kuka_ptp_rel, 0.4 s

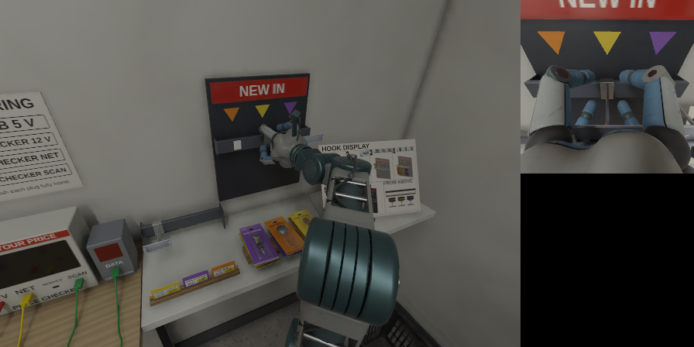R joints -24 44 -10 112 -43 -4 127, 711 134 344, 91 40 -8, 23 -67 -70, 63, tips 0 -41 157, 41 0 157, 0 42 157, -41 0 158. Torso joints 461. Base. Camera 30 165 608, 87 1 -50, 1 -100 0

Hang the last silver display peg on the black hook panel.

PTP_REL {A1 8.57, A2 -13.29, A3 -4.48, A4 3.64, A5 4.71, A6 0.01, A7 1.24}
GRIP(63.7)
